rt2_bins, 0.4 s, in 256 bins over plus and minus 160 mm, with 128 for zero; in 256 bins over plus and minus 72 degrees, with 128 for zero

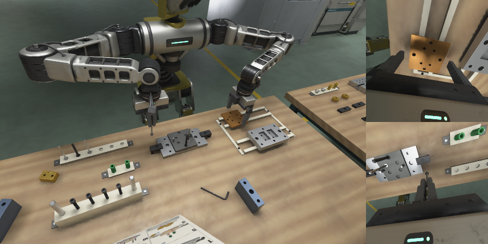R 333 -200 127, 0 -1 -100, -2 -100 1, 4. L 338 206 49, 0 0 -100, 100 -3 0, 110. Base. Camera 813 -338 627, -62 35 -70, 42 90 8

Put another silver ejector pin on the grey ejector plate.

0 142 202 131 128 128 128 254 128 128 128 128 128 128 0 128 128 128
